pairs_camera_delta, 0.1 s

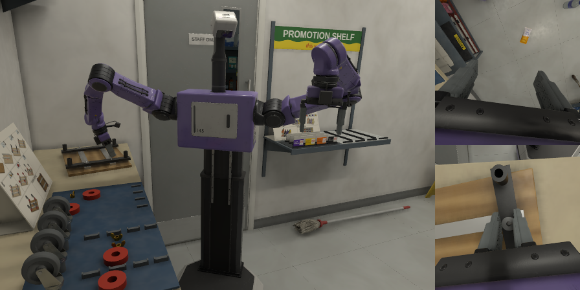R -546 45 1567, 28 86 42, 49 25 -83, 22. L 304 -48 893, -2 96 27, 98 7 -20, 94. Base. Camera 550, 2 -96 -27

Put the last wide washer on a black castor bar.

R: position x=+0 y=+1 z=+0 rotation rx=-0.2 ry=+0.0 rz=+0.1 grip=-2 | L: position x=+0 y=+0 z=+0 rotation rx=-0.1 ry=+0.0 rz=+0.0 | base forward=+0 left=+0 turn_left=+0.0
